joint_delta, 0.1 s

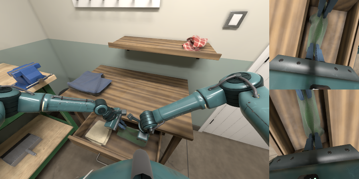R joints 87 15 -124 107 -119 57 30, 387 -26 757, 21 6 -98, 95 -26 19, 8. L joints 79 40 -114 101 87 -36 -50, 421 85 762, 4 -46 -89, -95 27 -18, 7. Torso joints 374. Base. Head 3 40. Camera 114 4 1311, 76 4 -64, 5 -100 0

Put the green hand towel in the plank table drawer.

R483499496520459504541498 L498508484528447506547497 T501 B500500500
